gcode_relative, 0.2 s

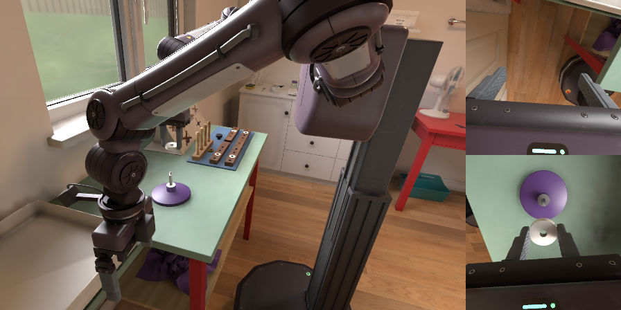R 512 25 193, 0 0 -100, 100 -9 0, 40. L 424 464 155, 0 0 -100, 0 -100 0, 110. Base. Camera 212 782 568, 11 -89 -45, -98 -16 7

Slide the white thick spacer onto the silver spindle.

T1 G91 G1 X1.1 Y13.0 Z-14.2 A0.0 B0.0 C0.0 S30.5
T2 G91 G1 X0.1 Y0.3 Z-0.2
